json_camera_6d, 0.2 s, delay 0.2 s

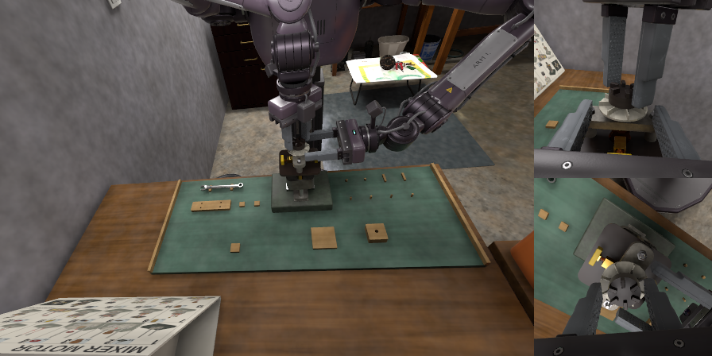R 72 -92 617, 12 67 73, 80 -50 32, 42. L 102 -77 630, -98 12 18, 3 -74 67, 62. Base. Camera 623, -13 -66 -74
{"right": {"position": [0.072, -0.092, 0.617], "rotation": [-0.580, -0.551, 0.600, 0.805, -0.500, 0.319], "gripper": 0.042}, "left": {"position": [0.102, -0.077, 0.630], "rotation": [-0.208, -0.660, -0.722, 0.032, -0.742, 0.669], "gripper": 0.062}, "base": [0.000, 0.000, 0.000]}

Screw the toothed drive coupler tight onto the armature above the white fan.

{"right": {"position": [0.066, -0.102, 0.603], "rotation": [-0.580, -0.551, 0.600, 0.805, -0.500, 0.320], "gripper": 0.042}, "left": {"position": [0.122, -0.079, 0.626], "rotation": [-0.208, -0.659, -0.723, 0.028, -0.743, 0.669], "gripper": 0.062}, "base": [0.000, 0.000, 0.000]}
